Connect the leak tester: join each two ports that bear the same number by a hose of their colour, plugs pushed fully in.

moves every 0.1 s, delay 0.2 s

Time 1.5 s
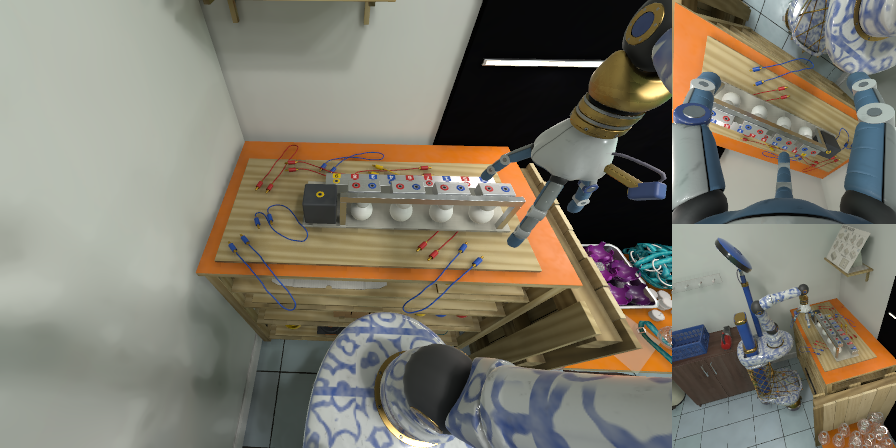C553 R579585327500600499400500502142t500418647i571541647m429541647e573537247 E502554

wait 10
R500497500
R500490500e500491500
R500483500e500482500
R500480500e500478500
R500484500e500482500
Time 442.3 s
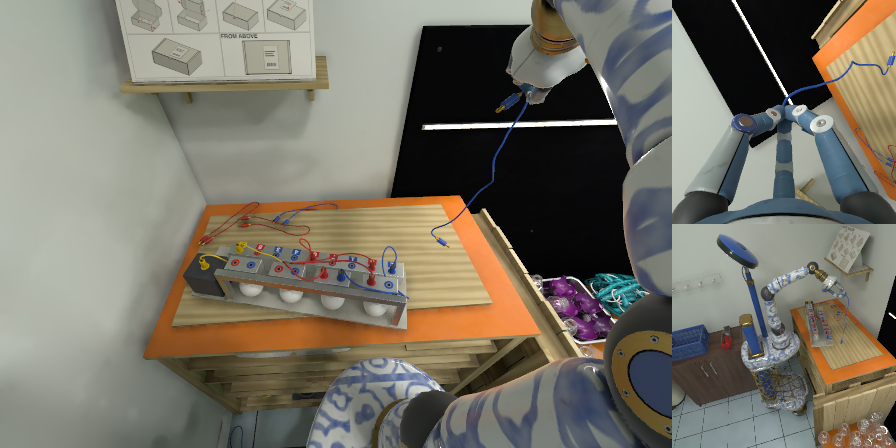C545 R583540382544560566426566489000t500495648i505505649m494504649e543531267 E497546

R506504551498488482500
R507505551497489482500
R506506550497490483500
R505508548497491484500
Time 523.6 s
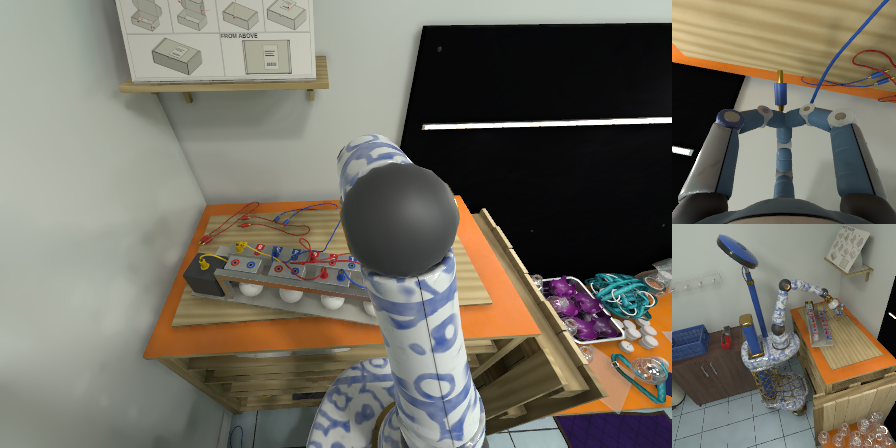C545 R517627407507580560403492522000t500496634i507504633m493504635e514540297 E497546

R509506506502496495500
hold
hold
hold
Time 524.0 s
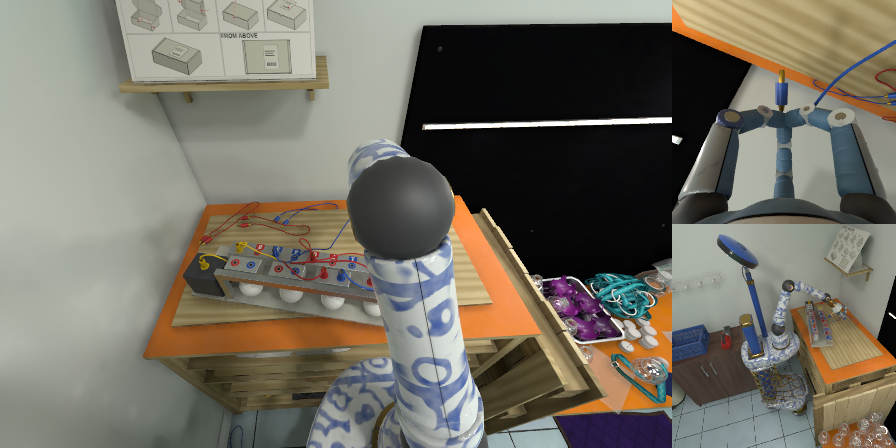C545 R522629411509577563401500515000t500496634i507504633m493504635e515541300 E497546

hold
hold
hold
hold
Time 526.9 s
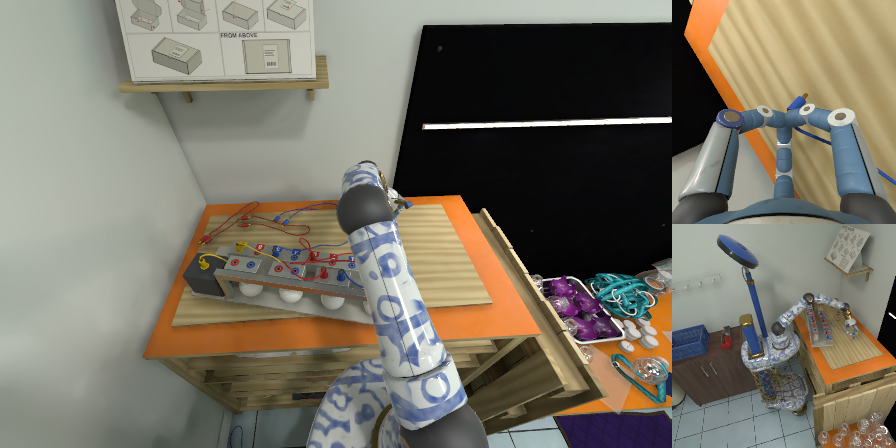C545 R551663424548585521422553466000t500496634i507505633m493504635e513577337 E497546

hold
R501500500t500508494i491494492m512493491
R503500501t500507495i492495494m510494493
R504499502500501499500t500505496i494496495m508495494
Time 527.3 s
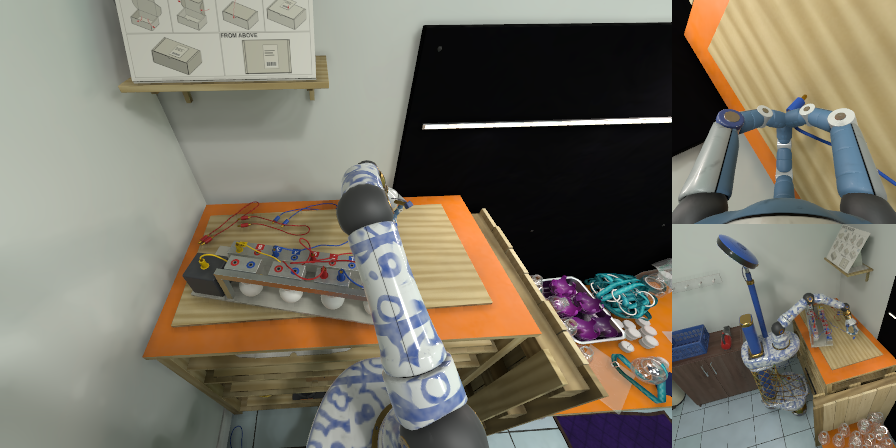C545 R551663424548585521422553466000t500496634i507505633m493504635e513577337 E497546

R505499502i494496496
R506499502t500505497i495496496m507495495
R506500502
R505500502t500504497i496496497
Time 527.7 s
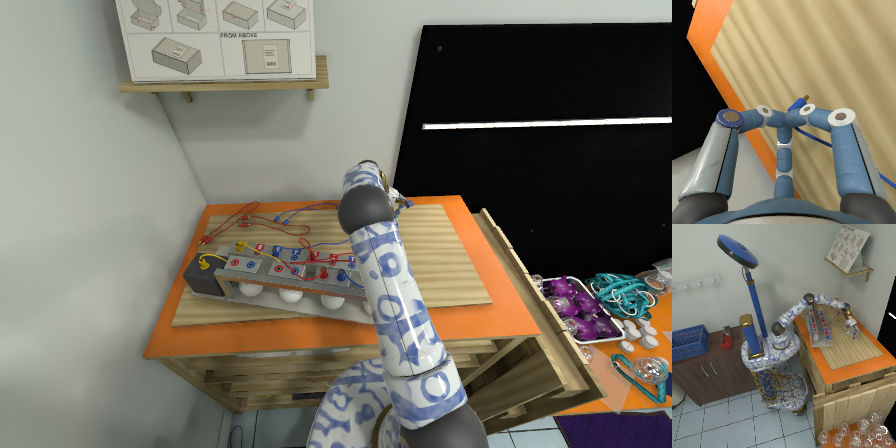C545 R553663425549585521422553467000t500495634i507505634m493505635e514578338 E497546

R505500502m506496496
R505500502i496497497
R505500502t500502497i497497497m505497496
R505499502
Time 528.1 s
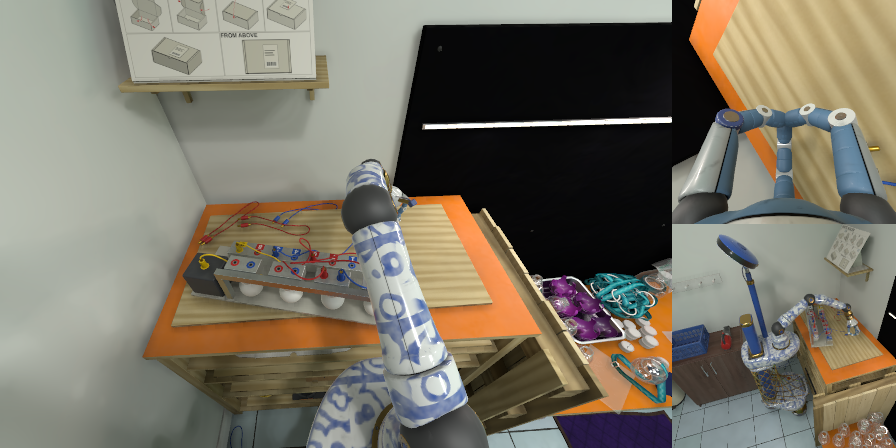C545 R555663426549585521422553467000t500495634i507505634m493505635e515579339 E497546

R505499502i497498497
R505500502i496498497
R505500502i496498498
R506499502
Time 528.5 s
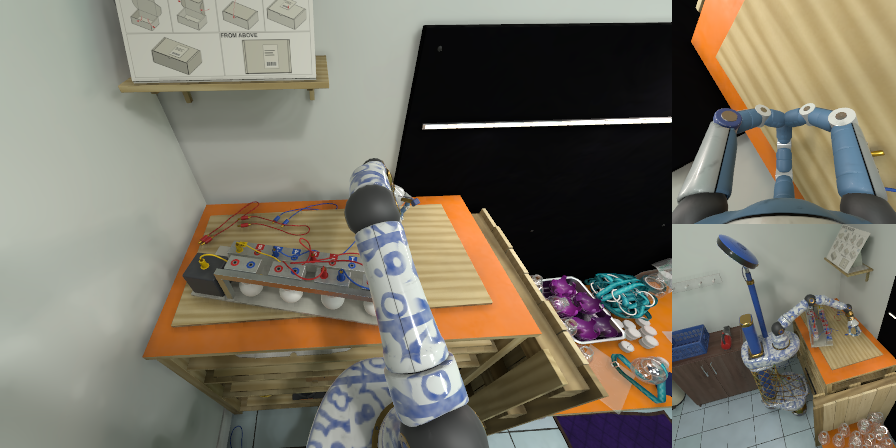C545 R557663427549585521422553467000t500494633i507504633m493504634e517579339 E497546

R506499502
R505500502t500502498
R505500502i497499498
R505500502m504498497
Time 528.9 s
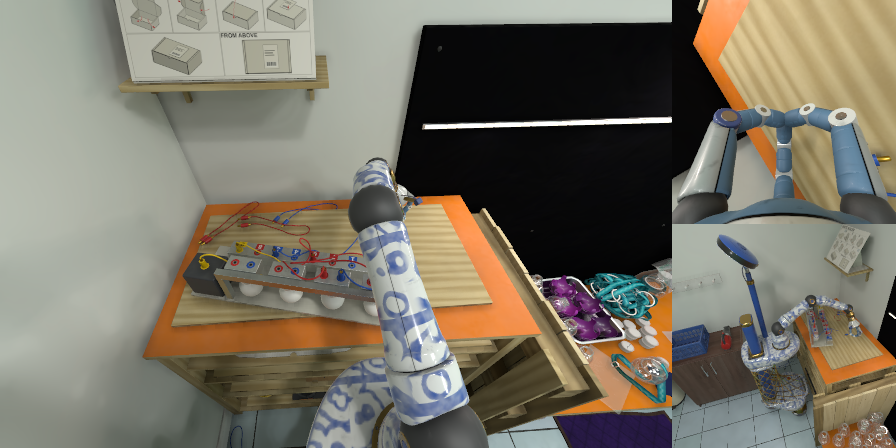C545 R559663428549585521422553467000t500494633i507504633m493504634e518580340 E497546

R506500502
R506500502
R505499502
R505499502t500502498m504499497
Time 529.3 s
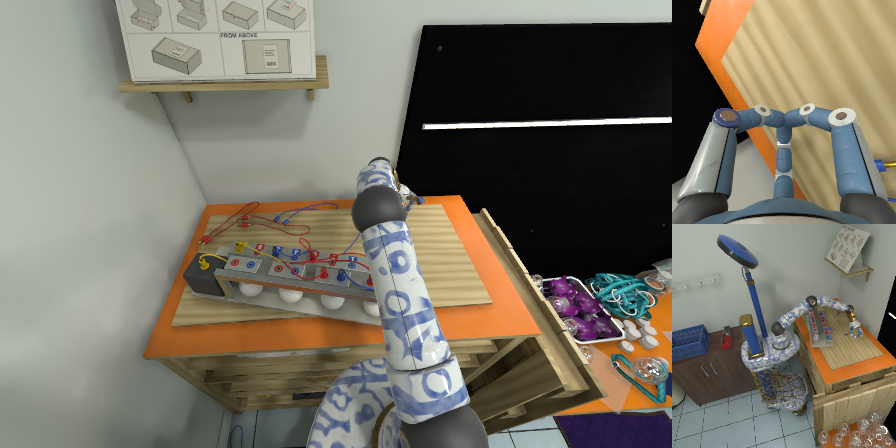C545 R562663429549585521422553467000t500494633i507504633m493504634e520581341 E497546

R505500502
R505500502
R504500501m504499497
hold
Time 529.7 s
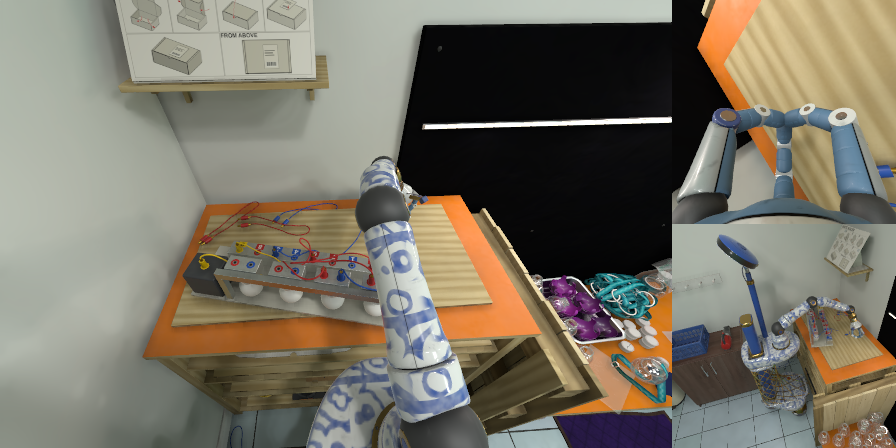C545 R564663430549585521422553467000t500494633i507504633m493504634e522582342 E497546

hold
R495499498503506504500
R489499496505513509500t500498499i500501499m501500498
R482499493508522514500t500489500i507505500m493505499
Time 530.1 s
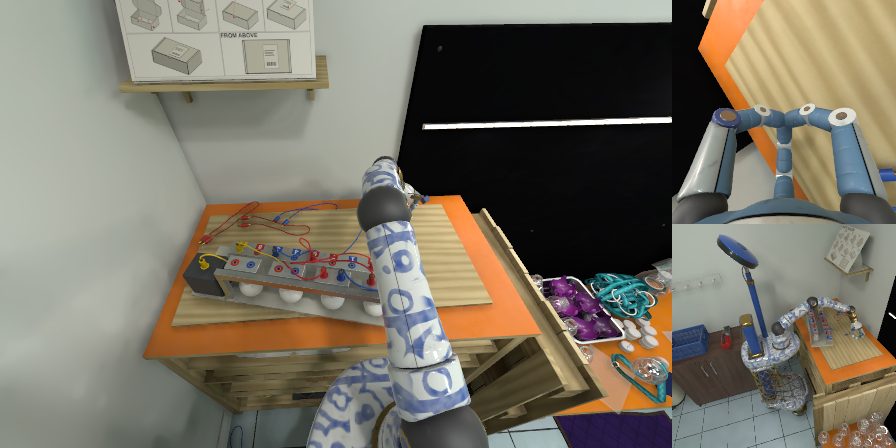C545 R564663430549585520421553468000t500494633i507504633m493504634e522581341 E497546

R477499490509530518500t500481501i514509500m486509499e498494497
R474498489508535520500t500483500i514508500m485509500
R473499489507536520500
R474499489505537519500t500497499m495502500
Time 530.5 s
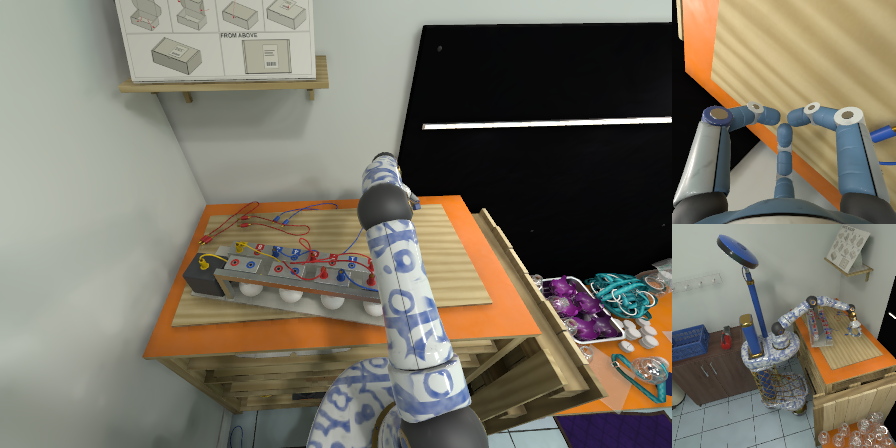C545 R555663426535592515406535506023t500479633i516510632m485510633e522579340 E497546

R473499488503538519500m499500500
R473499488501539519500t500501500
R474501488499538517500i500499500
R477509490497534515500
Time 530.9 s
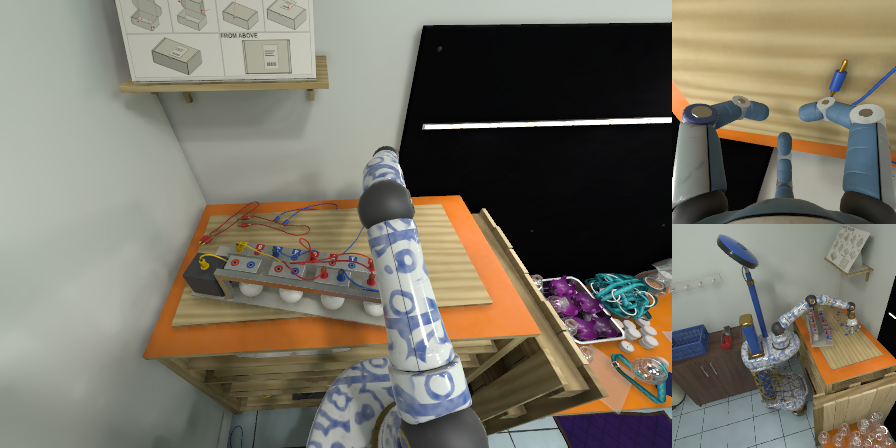C545 R543663421515599508420507559037t500473632i522514632m478514633e522576339 E497546

R481517492496527512500t500501500m500499500
R490516496498515507500
R497511498
R500506499
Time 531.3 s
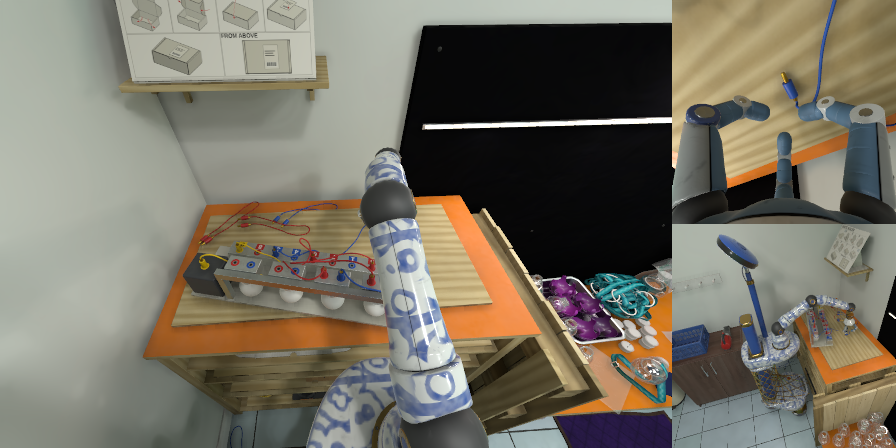C545 R533667417497600501454498589035t500475632i522513632m478513633e523578340 E497546

hold
R500500500500500500500
hold
hold
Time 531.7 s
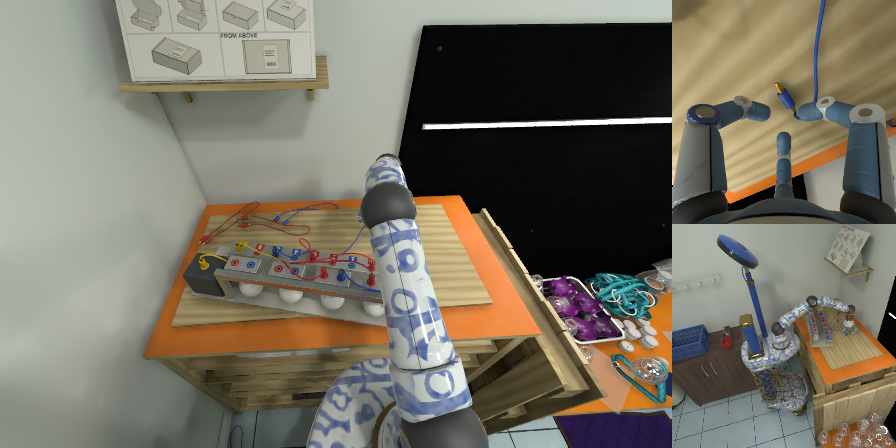C545 R533670416496600501456497590035t500475632i522513632m478513633e523579341 E497546

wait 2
R500507500499500500500
R500515500
R500519500e496511504
R499517499
R499510499
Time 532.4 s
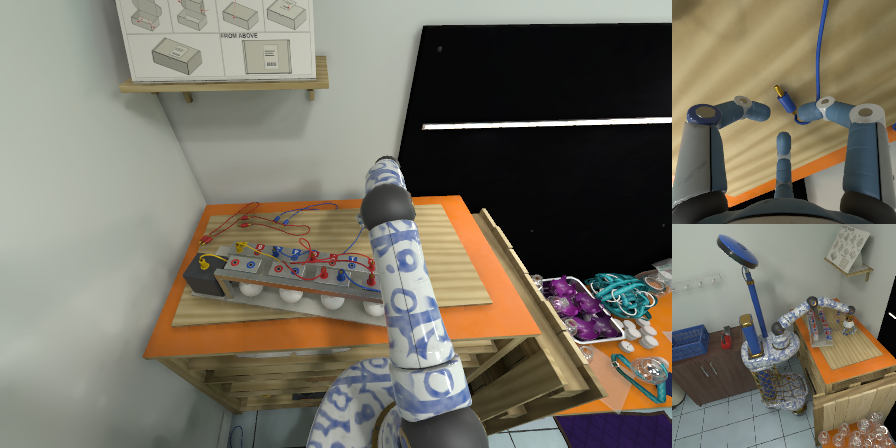C545 R533674416496600500456498590035t500475632i522513632m478513633e523582342 E497546

hold
hold
hold
R500500500
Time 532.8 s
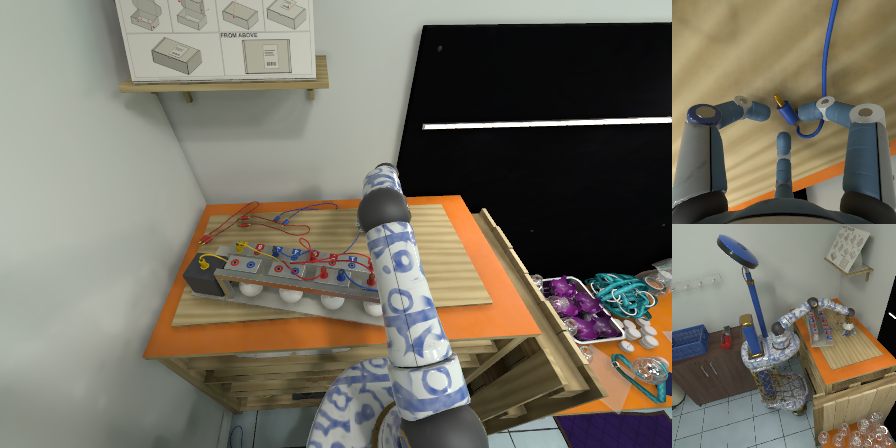C545 R533678416496600500456498590035t500475632i522513632m478513633e522583342 E497546

R500502500
R500504500
R500505500
R500504500
R500503499
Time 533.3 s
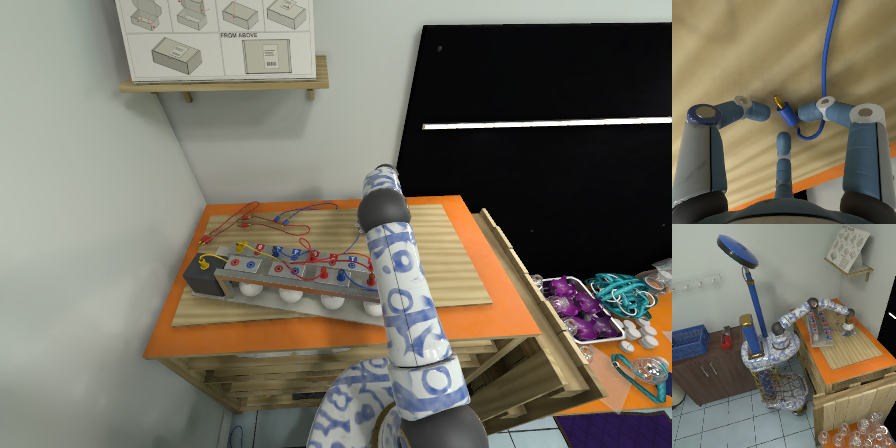C545 R533679416496600500456498590035t500475632i522513632m478513633e522584343 E497546

R500503499
R500503500
R500503500
R500500500
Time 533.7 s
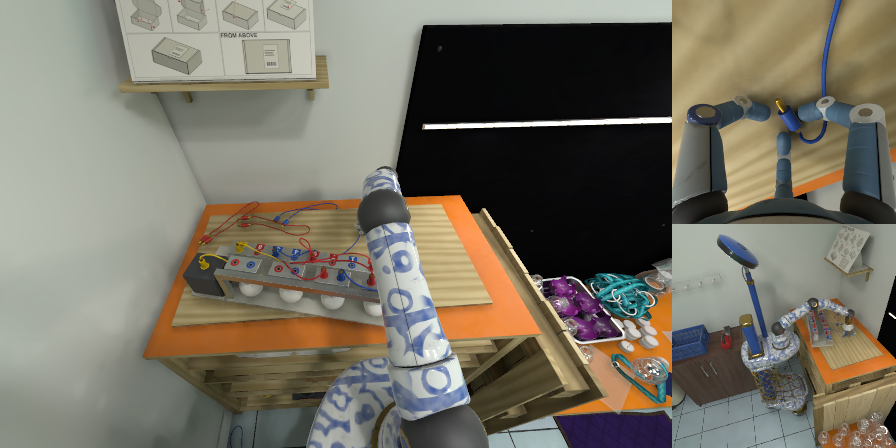C545 R533681416496600500456498590035t500475632i522513632m478512632e522585343 E497546

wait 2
Rm501500500
hold
Rm501500501
hold
Rm501500500
Rt500503499i496498498m504498498
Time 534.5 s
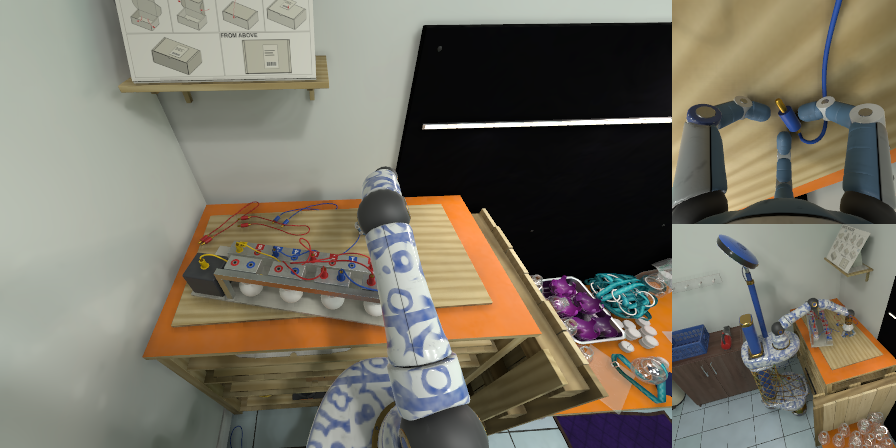C545 R533681416496600500456498590034t500475632i522513632m479512633e522584343 E497546

Rt500506498i492496497m507496496
Rt500507497i491495495m509495495
Rt500505498i493496497
R501501500t500498502i503502503m496502503
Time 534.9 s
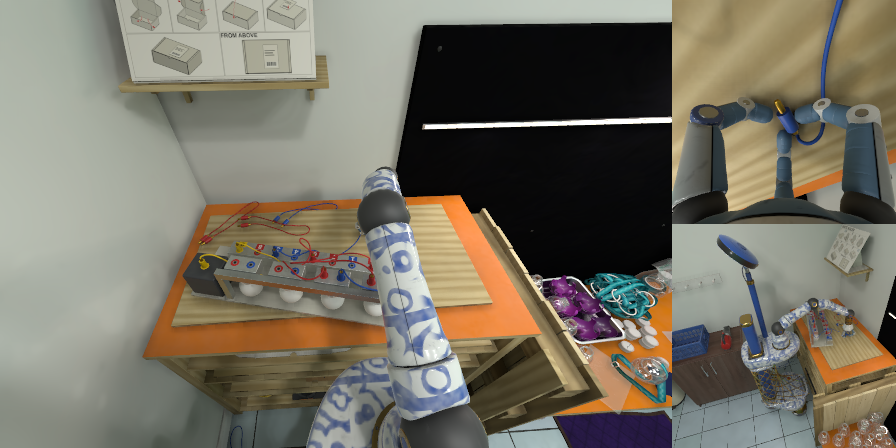C545 R533681416496600500456498590021t500480630i516509629m485509629e522585343 E497546

Rt500498502i500500502m499501502
R500501500t500501500i496498499m503498500
Ri495497498
Rt500502500i497498499m503498499
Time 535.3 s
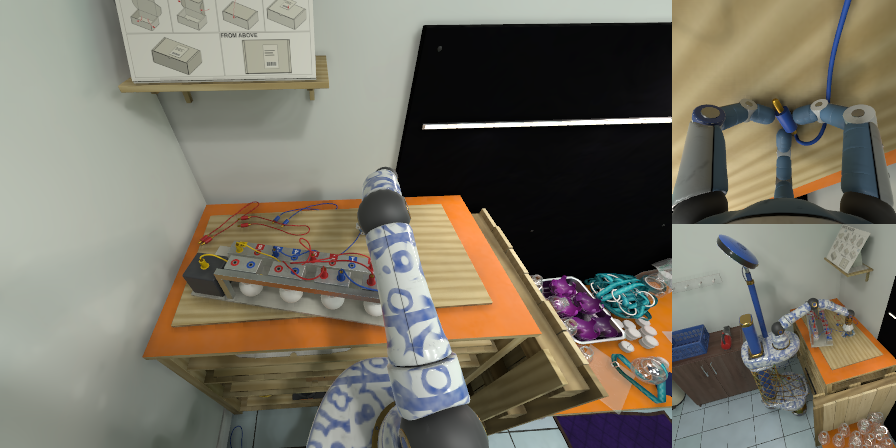C545 R533681416496600500456498590021t500481631i516509631m485509631e522585343 E497546

Rt500503500i496498499m504499499
Rt500503499i495498498m505499498
R500499500t500504499i494497497m506498498
R500497500i493496497
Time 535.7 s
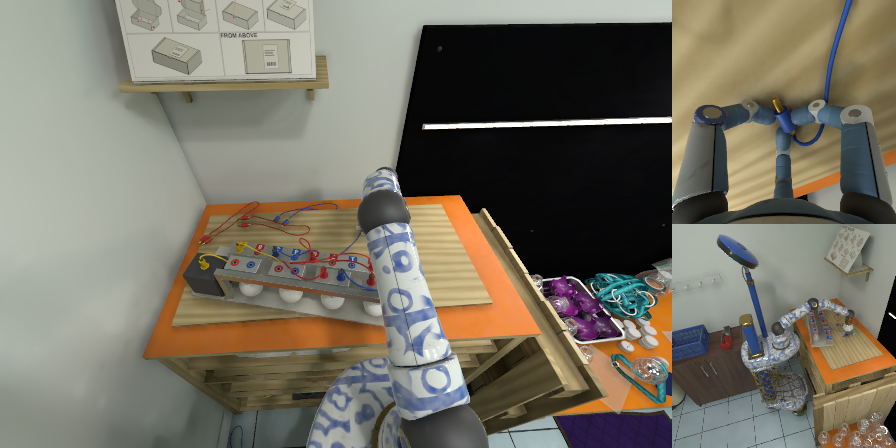C545 R533681416496600500456498590017t500483631i515508631m486507631e522585343 E497546

R500492500t500504498m506497497
R500488500i492496496m507497497
R500486500t500504499
R500485500t500504499
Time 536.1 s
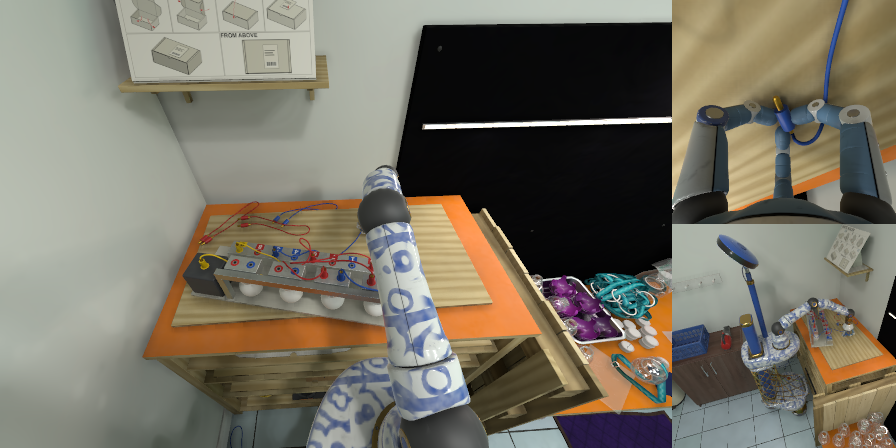C545 R533678416496600500456498590015t500484631i515508632m487505631e522583342 E497546

R500489500i491496495m507498496
Rt500504498i490495495m508498496
Rt500504498
Ri489495494
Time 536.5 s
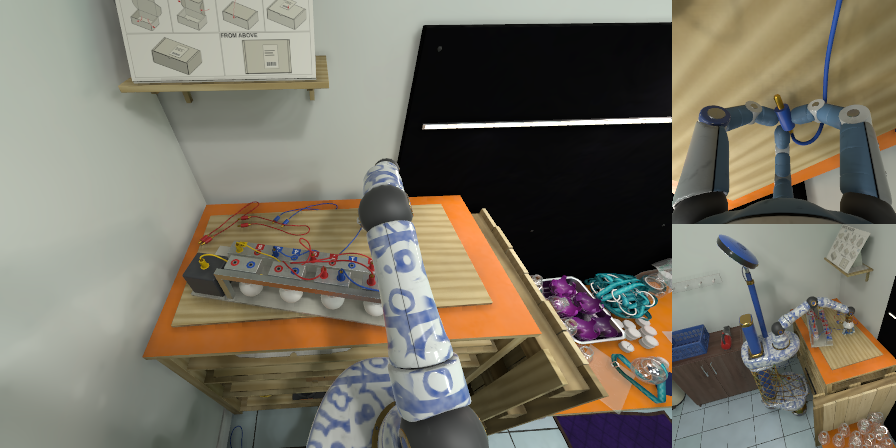C545 R533674416496600500456498590014t500485631i515508632m488505631e522581342 E497546

Rt500505498m508498496
hold
R502497500500495499500i489494493
R504493502500489499500t500505497m509497495
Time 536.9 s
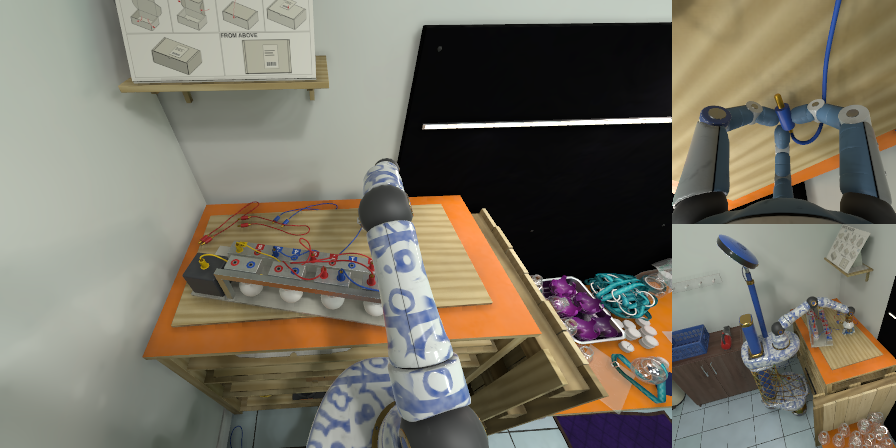C545 R533674416496600500456498590013t500486631i515508633m488505631e522581342 E497546

R507489504501479499500i488494493
R510488505502469499500
R512489505502463498500
R513491506502462498500
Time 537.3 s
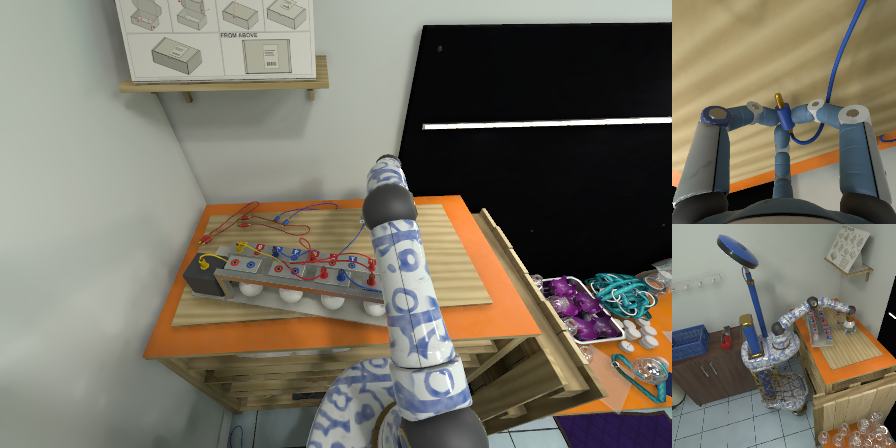C545 R536670418498600501430498572013t500486631i515508633m488504631e526580341 E497546

R513495506502461498500
R513497506502461497500
R513498506502461497500e509501501
R513498506502461497500
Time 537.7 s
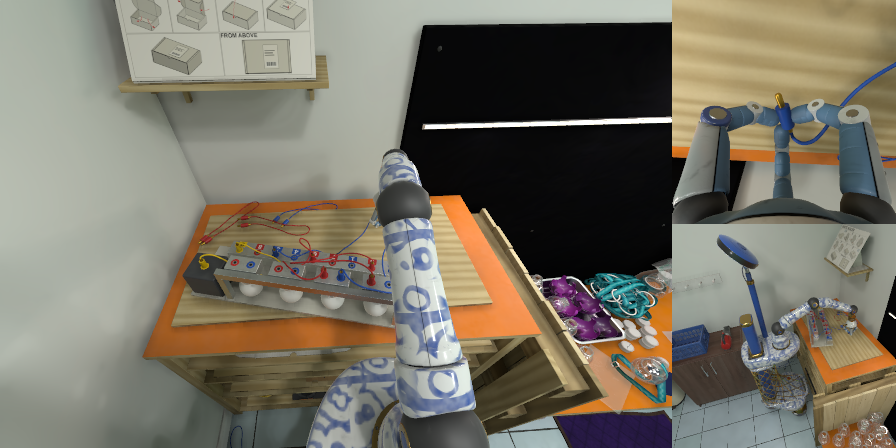C545 R541667420500600503402499520013t500486631i515508633m488504631e531579342 E497546

R513498506501461497500
R513499506501460496500
R513505506501460496500
R513511506501461496500
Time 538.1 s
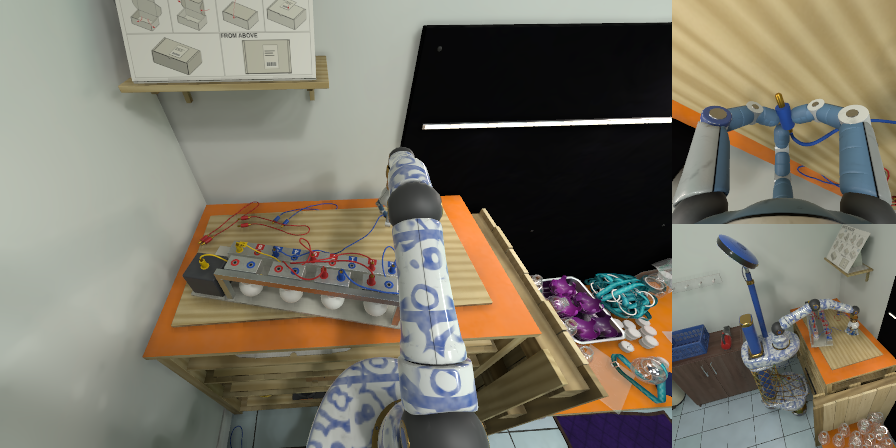C545 R547667423501600506408503462013t500486631i515508633m488504631e536580343 E497546

R512521505501463496500
R511528505501466496500
R508525504500476497500
R504516502500489499500
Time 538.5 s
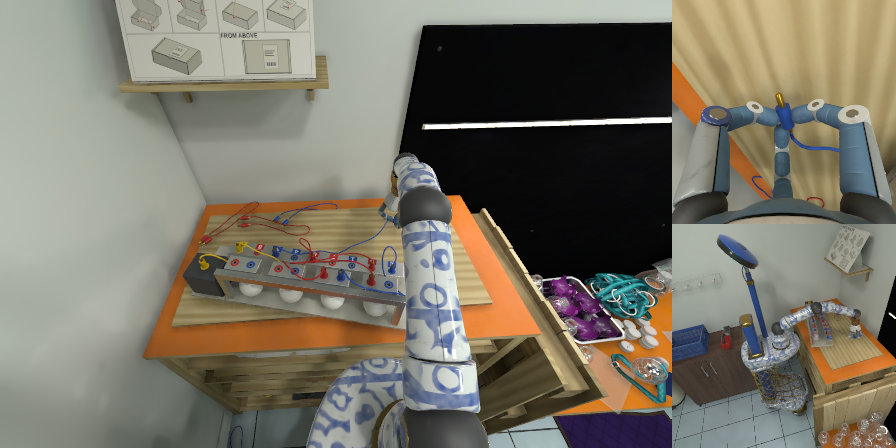C545 R552675426503600508442508419013t500487631i515508633m488504631e542585345 E497546

R501508500t500502498i491495494m506500497
Rt500496500i498500498m498504500
Rt500489501i505504499m491508501
Rt500489502i507505500m490509502
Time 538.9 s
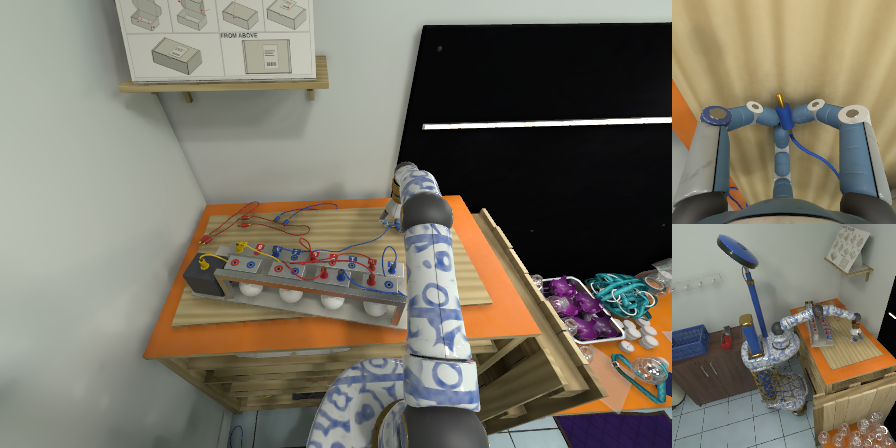C545 R553680426503600508451509413014t500485631i515508633m487504631e543588346 E497546

Rt500491501i508504500m491508501
Rt500497500i505502500m495504500
Ri501501500m499501500
hold
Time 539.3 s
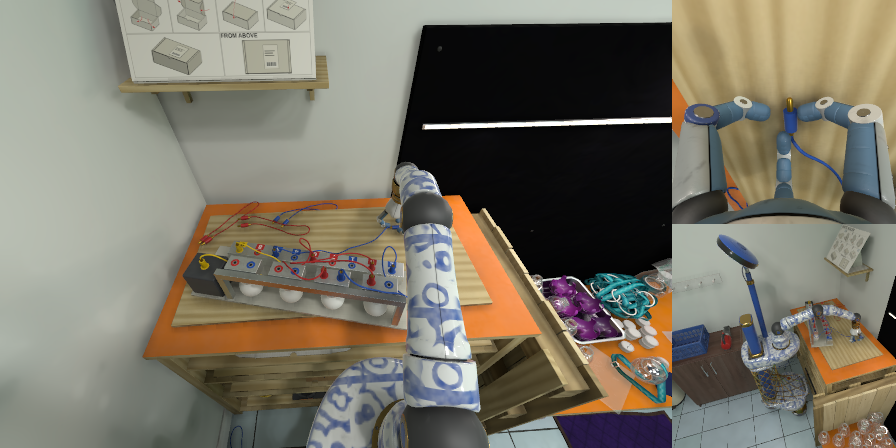C545 R553680426503600508451509413037t500474632i523513633m477513632e543588346 E497546

R500496499i499500500
R500492500
R500486500
R500480500
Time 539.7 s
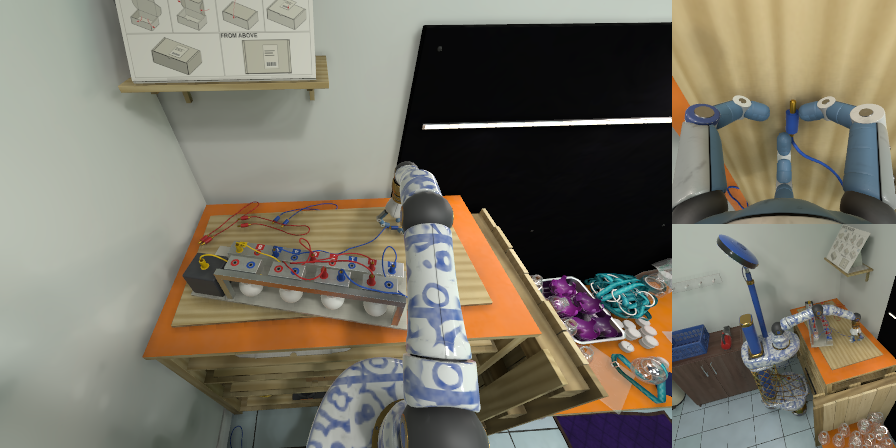C545 R553678426503600508451509414036t500474632i522513633m477513632e543587345 E497546

R500484500
R500493500
hold
hold
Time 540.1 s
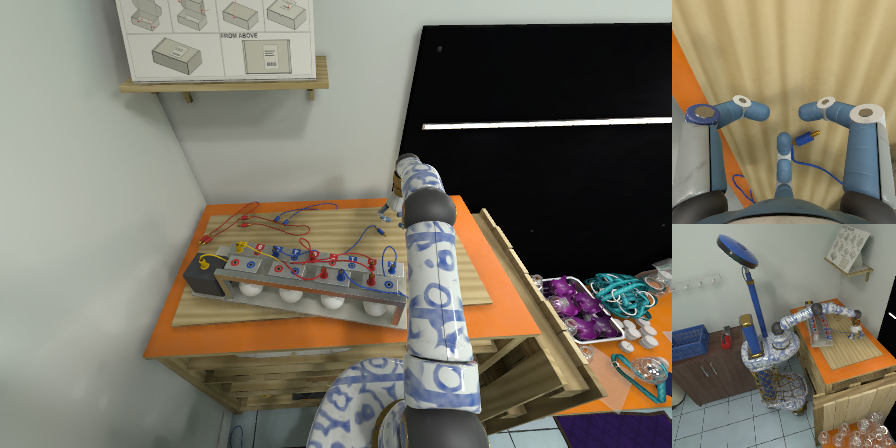C545 R553672426503600508451509414036t500474632i522513633m478513632e543585344 E497546

hold
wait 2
R496499499500506498500t500503500i497498500m503498500
R492498498499515497500t500505500i496497500m504497500
R485497497499526495500i496497500e475503502
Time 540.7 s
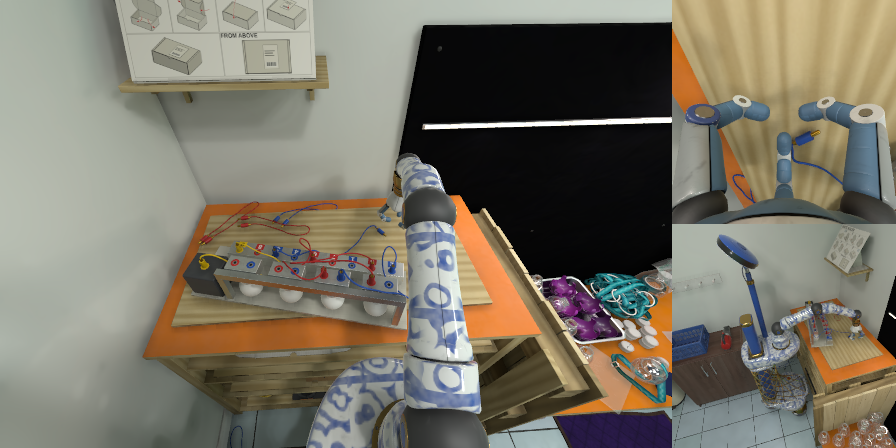C545 R552672426504600508448509415034t500475632i522513633m478513632e542584344 E497546

R481497497500534493500t500503500i496497500m504498500e468506502
R478496497501538492500t500503500i496498500m504498500e468509502
R478495496502539491500t500503500
R478496496503540490500t500500499i498499499m502499499
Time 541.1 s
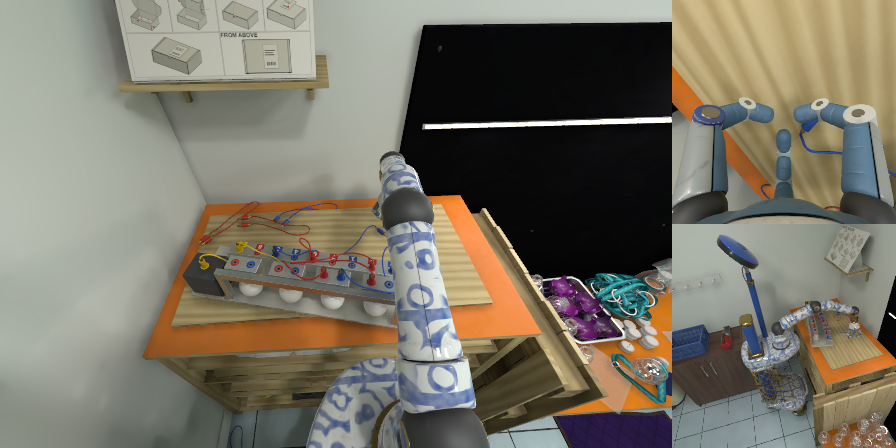C545 R546671425516599503416516448023t500480632i517509633m483510632e530586345 E497546

R478498497505539490500t500502498i495497497m505497497
R480507497506534491500t500499500i499499500m501500500
R485515497505526492500t500502500i497498499m503498499
R492515498503515495500t500501502i502501502m498501502
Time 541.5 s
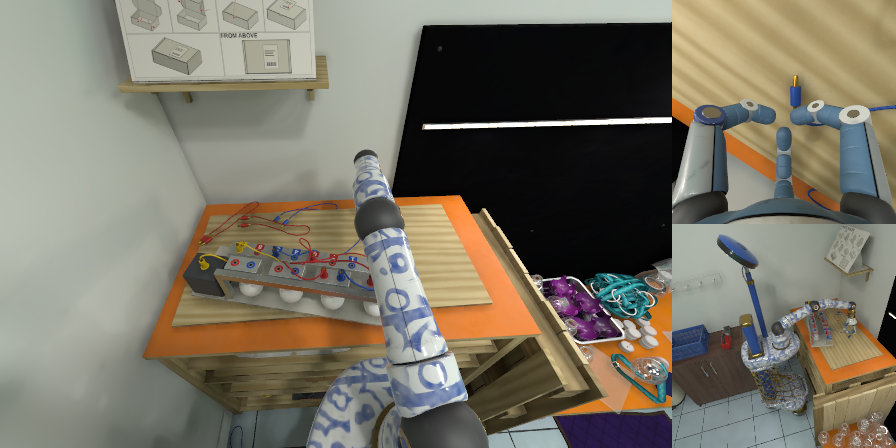C545 R537671423531595497405531502016t500482631i513507631m487508631e519594346 E497546

R498511499t500501501
R501505500
hold
R500500500
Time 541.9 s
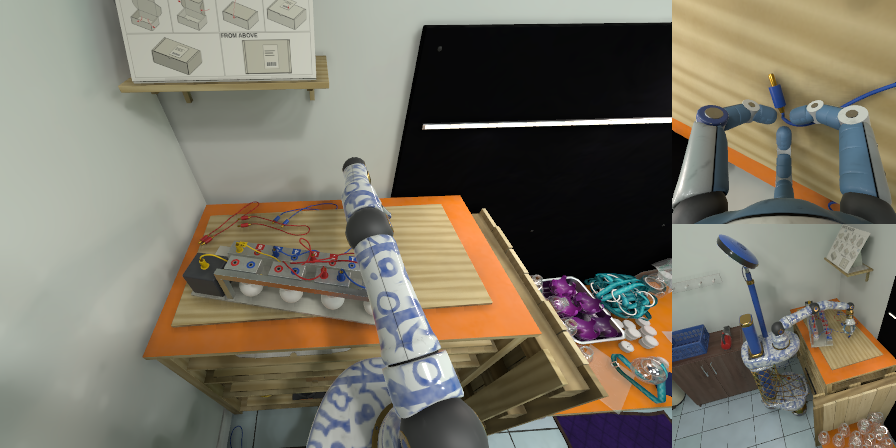C545 R535676422534594495408535516018t500482633i514508633m485508633e517600346 E497546

hold
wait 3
R506485505499492496500t500495500i505503500m495503500
R511475509499485492500t500493500i506504500m494503500
R508490507499488494500m495503500
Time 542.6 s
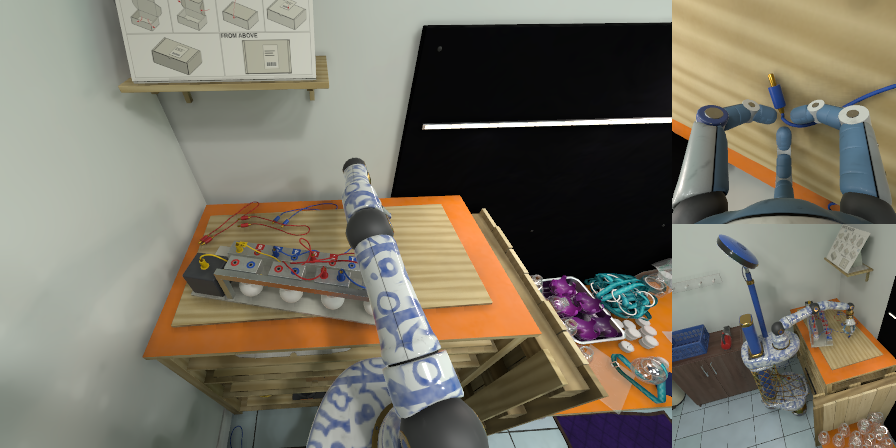C545 R535675423535594495407535514019t500482633i515509633m485509633e517599346 E497546

R503511503499495497500
R501513501
R500505500
hold
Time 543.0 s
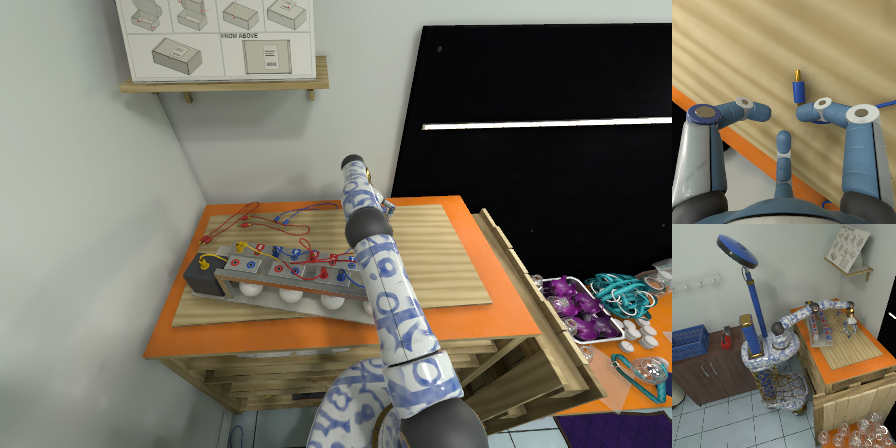C545 R538673425542591499409542500032t500476633i520512633m479512633e517600346 E497546

hold
hold
hold
hold
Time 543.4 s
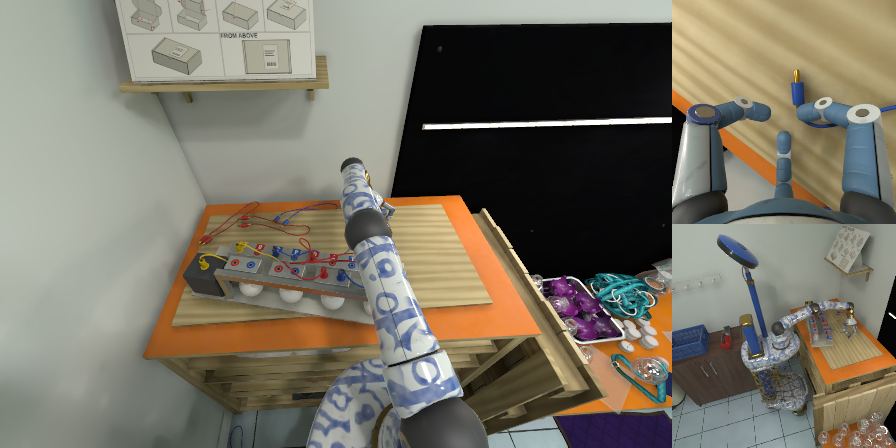C545 R538673425542591499409542500032t500476633i521512633m479512633e517600346 E497546

R500501500500499500500
R499503499
R498504499
R497504498
R497505498
R498505499501500500500
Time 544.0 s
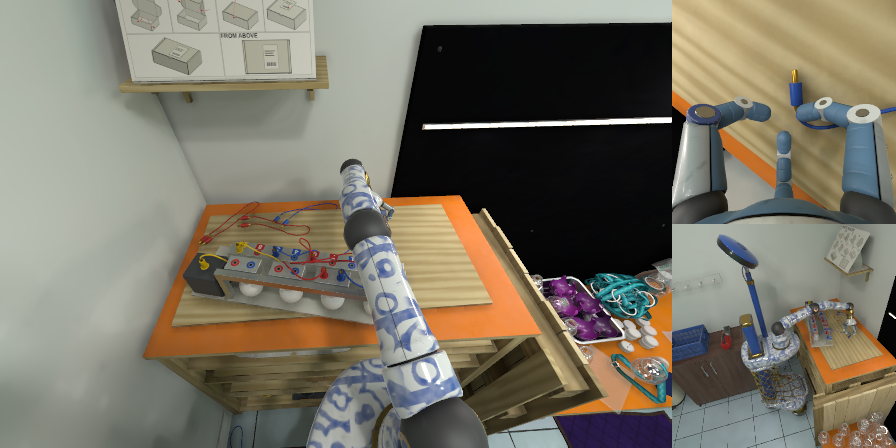C545 R538675425542591500409542500032t500476633i521512633m479512633e516600346 E497546

R498505499
R499505499
R500505500
R500504500
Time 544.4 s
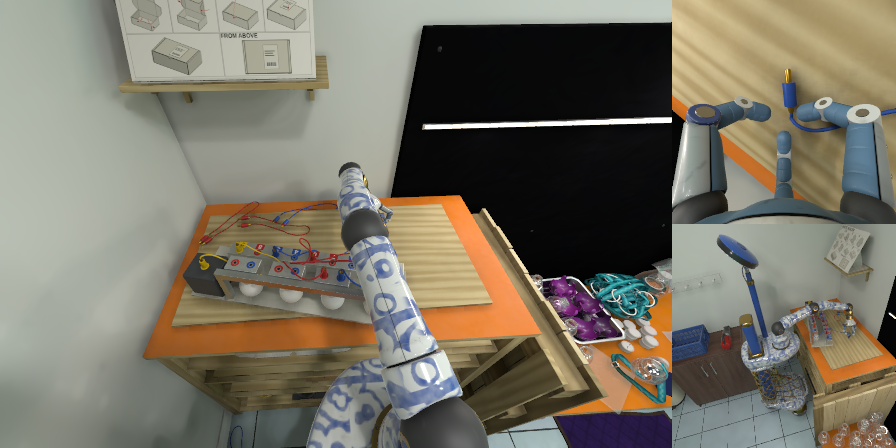C545 R537677425543591500409543500032t500476633i521512633m479512633e515600346 E497546

R500504500
R500503500
R500503500
R500500500i501500500
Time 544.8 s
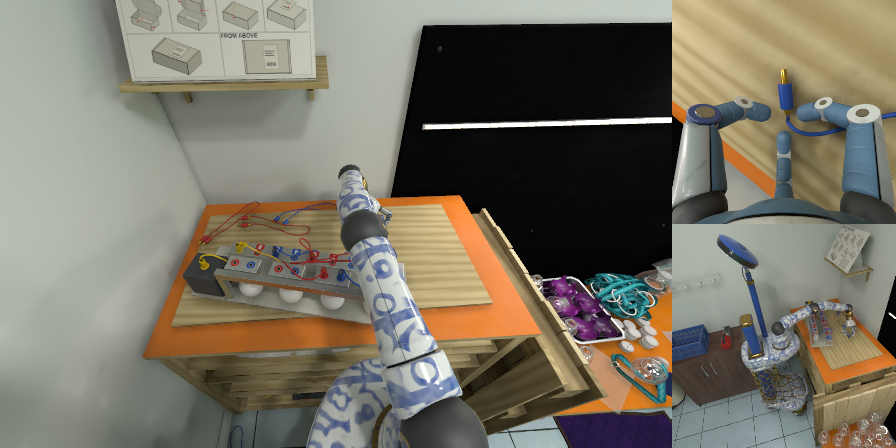C545 R536679425542591500409542500032t500476633i521512633m479512633e515601346 E497546

hold
Ri501501500
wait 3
Rt500505500i496498500m504497500
Rt500511500i491495500m509495500
Rt500501499i498499499m502499499
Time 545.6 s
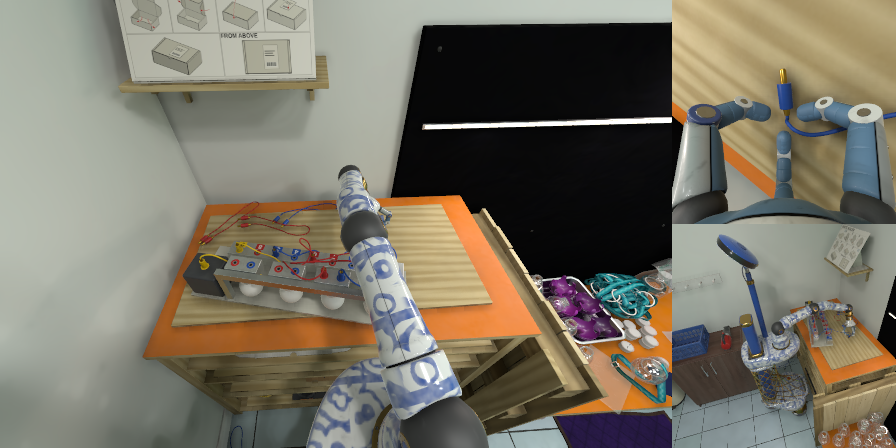C545 R536679425542591500409542500032t500476633i521512632m479512633e515601346 E497546

Rt500502498i496498497m505497497
Rt500502500i497499500m503498500
Rt500503501i497499502
Rt500503501i498499502m502499501
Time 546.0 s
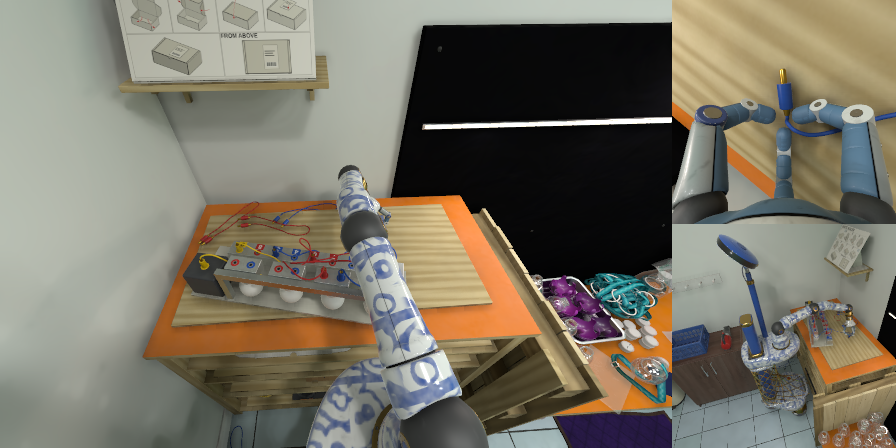C545 R536679425542591500409542500020t500481631i516509631m485508631e515601346 E497546

Rt500501500i500499500
Rt500503498i496497497m505497497
Rt500500501i499500500m501500500
Rt500502499i497498498m503499498
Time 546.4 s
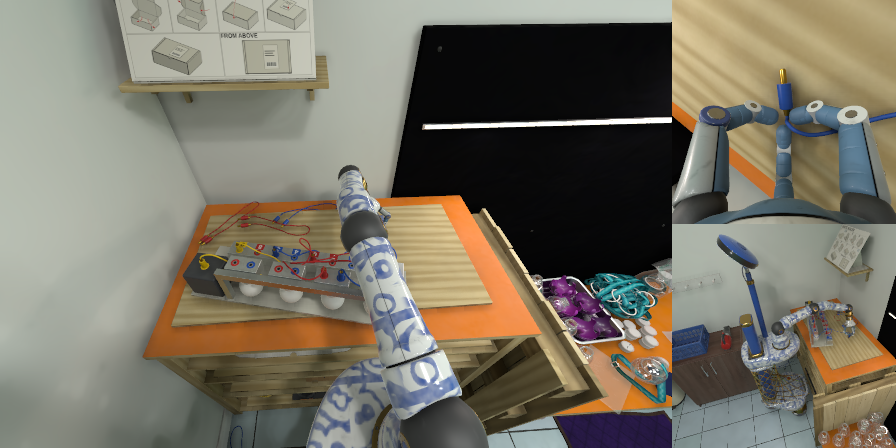C545 R536679425542591500409542500014t500485632i513508632m488507632e515601346 E497546

Rt500500501i500500502m499501502
Rt500501500i499499500m501499500
Rt500503499i496498498m504497498
R501501500t500501501i500500501m499501501
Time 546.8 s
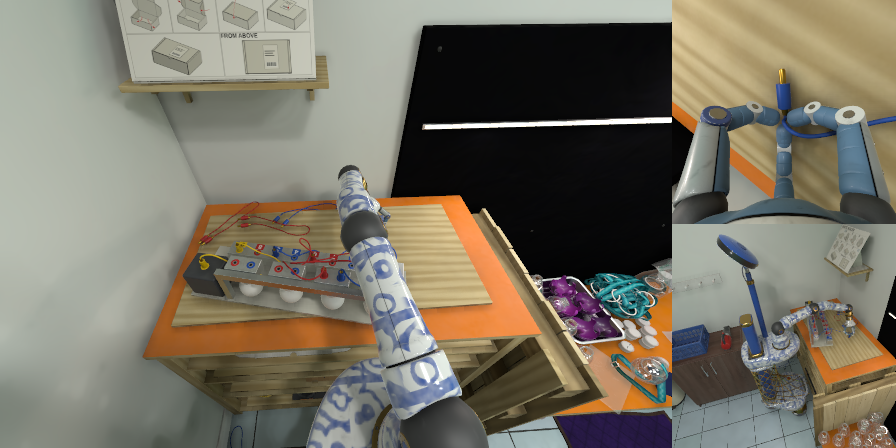C545 R536679425542591500409542500010t500486632i511506632m490506632e515601346 E497546

Ri501501501
R500501500t500503501i502501502m502499502
Rt500505500
Rt500505500m504497500
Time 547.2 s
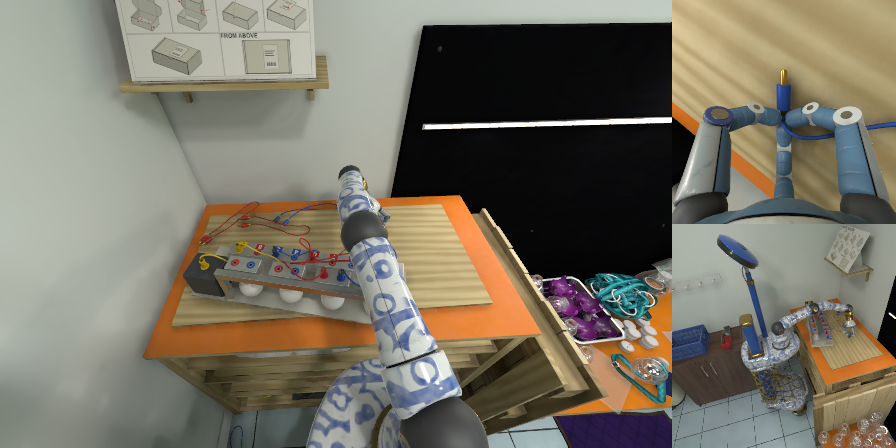C545 R537679425542591500409542500008t500487633i510506632m490506632e515601346 E497546

Rt500500499m505497499
Rt500499499m505497500
Rm505497500
Rt500501500i499500500m501499499
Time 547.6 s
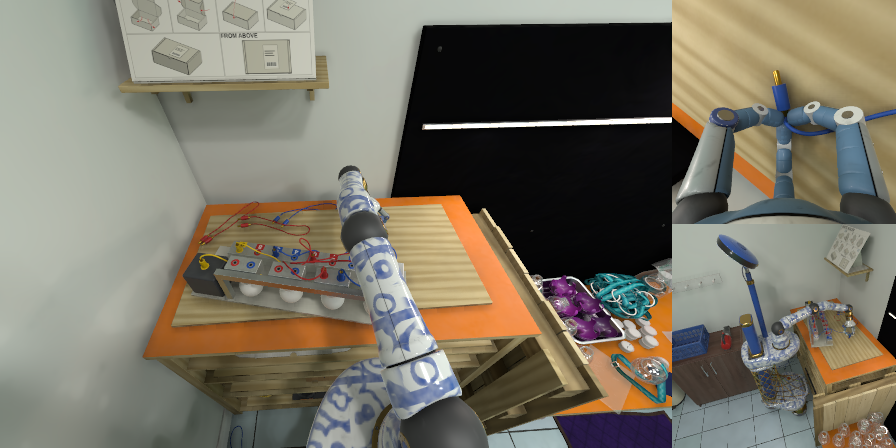C545 R536680425542591500409542500003t500490633i511506633m495503633e515601346 E497546

Rt500504498i496498497m504498496
Rt500507496i492496495m507496493
Rt500508495i491495494m509495492
R500499499t500506496i493496495m508495493
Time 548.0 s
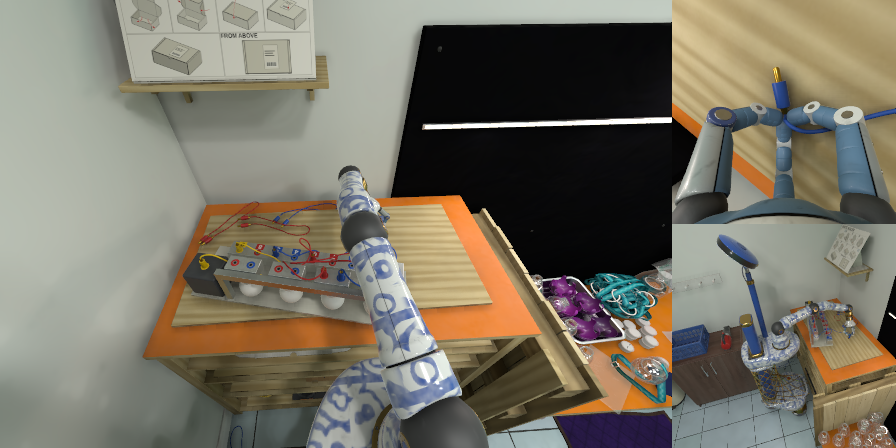C545 R536680425542591500409542500001t500491633i510506632m496502633e515601346 E497546

R500496499t500504498i496497498m505496496
R500491500t500503498i497498498m504497497
R500486500
R500483500
